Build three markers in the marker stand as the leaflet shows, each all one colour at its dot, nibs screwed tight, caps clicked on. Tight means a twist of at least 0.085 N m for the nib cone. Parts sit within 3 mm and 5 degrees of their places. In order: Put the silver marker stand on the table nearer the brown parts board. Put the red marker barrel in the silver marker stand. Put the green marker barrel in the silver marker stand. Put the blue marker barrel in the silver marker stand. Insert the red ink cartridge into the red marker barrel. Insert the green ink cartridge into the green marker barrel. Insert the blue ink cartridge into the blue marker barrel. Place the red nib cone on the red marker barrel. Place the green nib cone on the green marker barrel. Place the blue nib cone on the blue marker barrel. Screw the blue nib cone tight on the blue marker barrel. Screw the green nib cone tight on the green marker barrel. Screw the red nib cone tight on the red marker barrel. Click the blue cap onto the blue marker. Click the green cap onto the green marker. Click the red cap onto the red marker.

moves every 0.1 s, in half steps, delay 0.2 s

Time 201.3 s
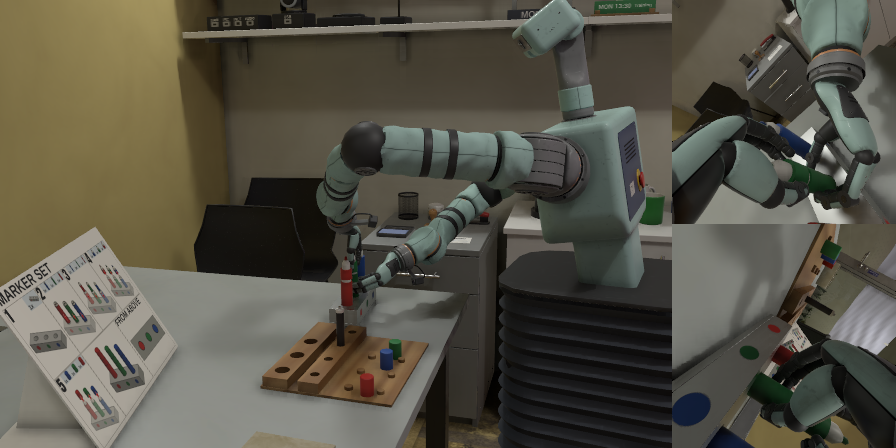C514 R507636652408534519480500402020t513521604i520554605m505554606e598595719 L507623653500600500480500402026t513480605i520441605m505442606e514544568

Lt500501500i500505500m500501500
Li500505500m500501499
Li500505500
L500496500t500496499i500501500m500503499
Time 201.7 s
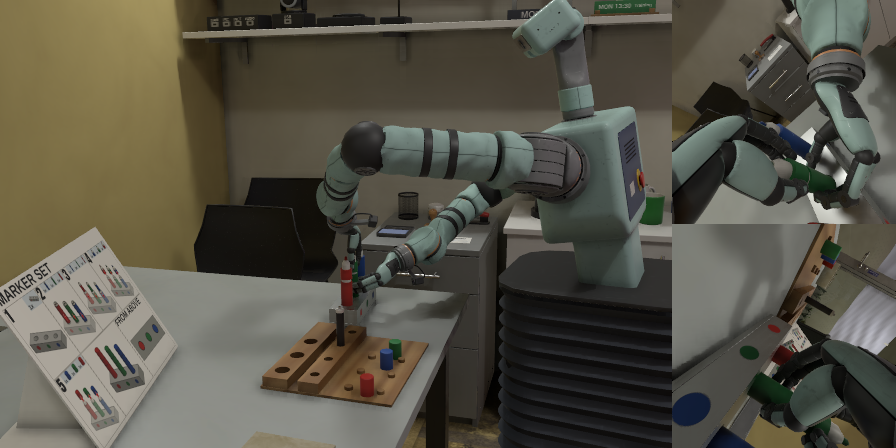C514 R507636652408534519480500402020t513521604i520554605m505554606e598595719 L507623653500600500480500402022t513480605i520446606m506444606e514544568

L499496497499522502500t500491498i500501499m500504499
L499498497499564502500t501487497i499503498m500506498
L501498498500592500500t501486497i499506498m499507498
L503498499500600500500t500486496i499507498m499508497
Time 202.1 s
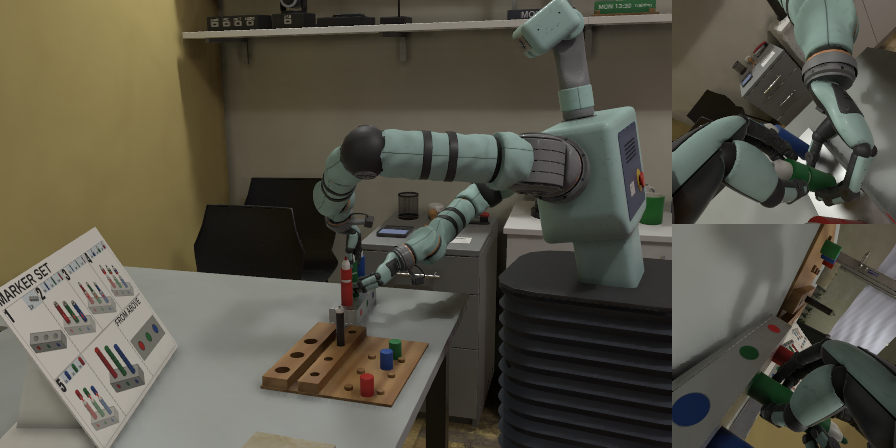C514 R507636652408534519480500402020t513522604i520554605m505554606e598594719 L506623652499600499458499409020t513478604i520447605m506445606e513549569

L504498500500602500500t500485496i499507498
L504498502498602499500i499507498m500509497
L504498502497602501500
L504496500499602502500
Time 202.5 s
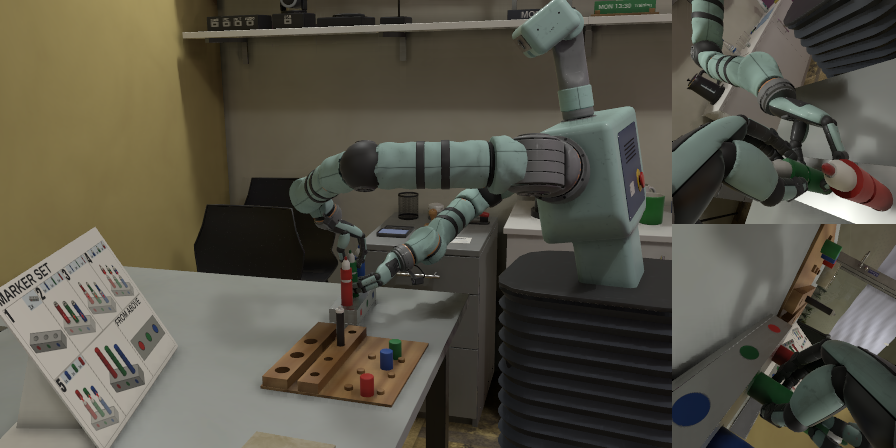C514 R507636652408534519480500402020t513521604i520554605m505554606e598594719 L506623652500600501407500464018t514477604i520448605m505445605e514554586

L503496499497602501500
L503498499496600503500
L504496500498600504500
L503496499498602504500
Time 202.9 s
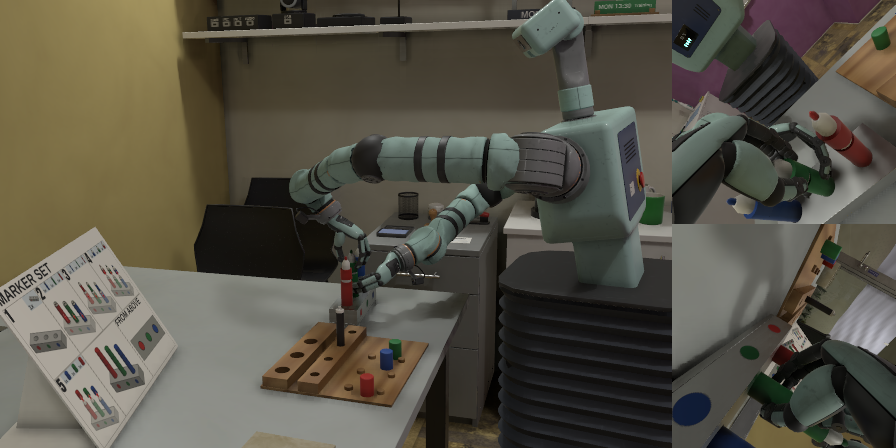C514 R507636652408534519480500402020t513521604i520554605m505554606e598595719 L506623652501600501408500540018t514477605i520448605m505445606e521553606

L503498499498602504500
L504496497498602504500
L502496496499602502500
L500498496497602501500t499485496m500508497
